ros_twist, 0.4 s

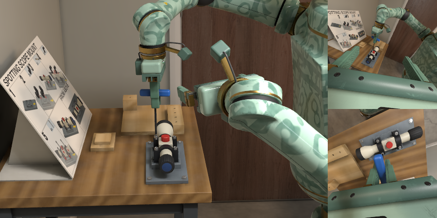R 500 -71 161, -3 0 -100, 13 99 0, 15. L 396 285 327, 19 -96 -18, -97 -21 10, 110. Base. Camera 510 1241 666, -2 -93 -37, -100 3 -1

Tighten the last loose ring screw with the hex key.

right_twist: {linear: {x: 0.001, y: 0.000, z: -0.017}, angular: {x: 0.00, y: 0.00, z: -0.31}}
right_gripper: {position: 0.000}
left_twist: {linear: {x: 0.000, y: 0.000, z: 0.000}, angular: {x: 0.00, y: 0.00, z: 0.00}}
left_gripper: {position: 0.110}
cmd_vel: {linear: {x: 0.000, y: 0.000}, angular: {z: 0.000}}
